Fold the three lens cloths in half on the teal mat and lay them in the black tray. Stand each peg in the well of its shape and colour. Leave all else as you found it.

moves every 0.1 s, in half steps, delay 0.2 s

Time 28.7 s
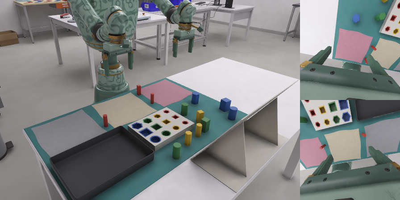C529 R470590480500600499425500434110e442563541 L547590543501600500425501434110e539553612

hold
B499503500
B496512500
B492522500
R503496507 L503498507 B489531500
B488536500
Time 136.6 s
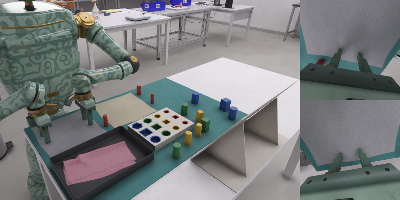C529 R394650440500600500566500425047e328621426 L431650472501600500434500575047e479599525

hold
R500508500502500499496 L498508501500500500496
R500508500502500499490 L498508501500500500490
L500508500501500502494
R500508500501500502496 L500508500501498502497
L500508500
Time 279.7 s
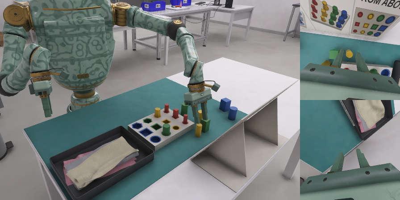C529 R408614431512594468532466412039e349605476 L557631447520594472419500441036e534557530

L499538503500486500500
L498536501e490512487
L500528500499498498500
L500514500
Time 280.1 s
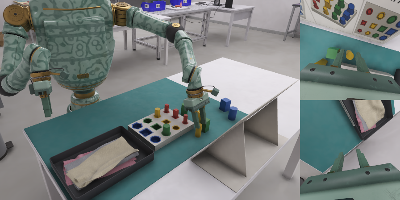C529 R408614431512594468532466412039e349605476 L557637447523594475428499431036e532560527

hold
hold
L501500502500500500464
hold
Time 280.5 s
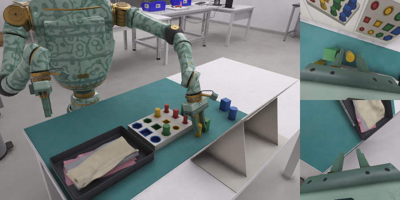C529 R408614431512594468532466412039e349605475 L557641447524594475429500430036e531561526

hold
hold
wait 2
L498486501
L495470502
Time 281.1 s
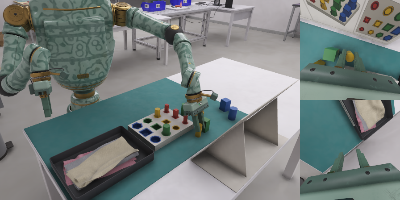C529 R408614431512594468532466412039e349605475 L557641447524594475429500430023e531561526

L477452503
L458448510500502500500
L438456514503506501500
L426470515503508501500
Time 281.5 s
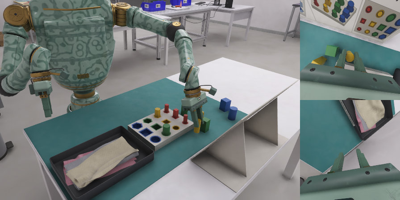C529 R408614431512594468532466412039e349605475 L554634448524594475429500430023e533558528

L422488517
L428502516500504500500
L450510511
L472512506
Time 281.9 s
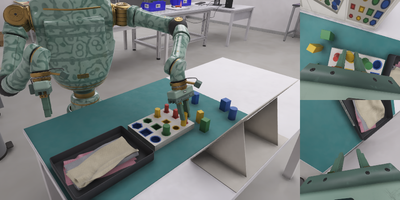C529 R408614431512594468532466412039e349605475 L539629451523594475426500433023e536553532

L487508501
hold
L498500501
hold
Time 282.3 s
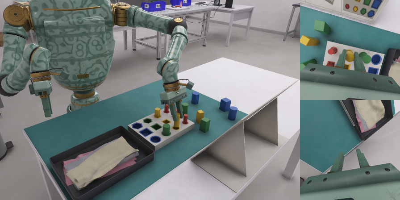C529 R408614431512594468532466412039e349605475 L534631452523594474425500434023e536554532

hold
L498502501
L496506502e498496496
L496510502
L498508501
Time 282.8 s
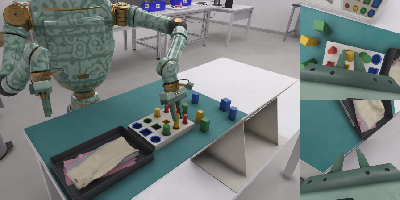C529 R408614431512594468532466412039e349605475 L533632452523594474425500434023e536554532

L500508500
L500508500
L501506502
L499506503
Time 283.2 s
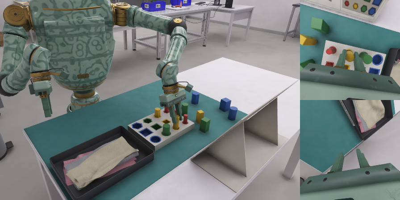C529 R408614431512594468532466412039e349605476 L533634452523594474425500434023e535555531

hold
hold
hold
L498504501
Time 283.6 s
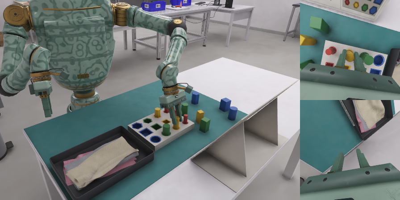C529 R408614431512594468532466412039e349605476 L533636452523594474425500434023e535555531

L498512501
L498514501
L498514501
L498512501
L498508501
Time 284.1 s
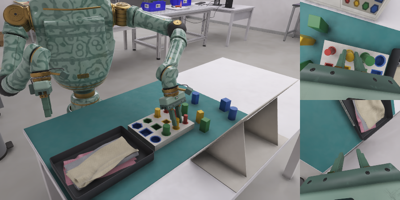C529 R408614431512594468532466412039e349605476 L533638452523594474425500434023e535557530

hold
hold
L498504501501500502513
hold
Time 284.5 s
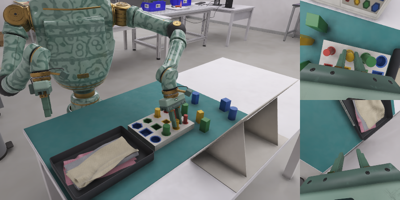C529 R408614432512594468532466412039e349605476 L533639452523594474425500434023e534557530

hold
hold
hold
hold
L500488500
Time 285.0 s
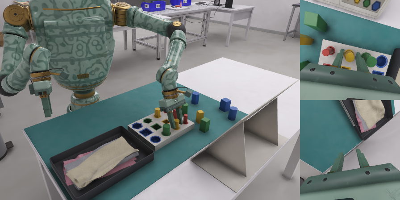C529 R408614431512594468532466412039e349605476 L533640452523594475425500434036e534558530

L500478500
L500466500
L501460502
L506458504
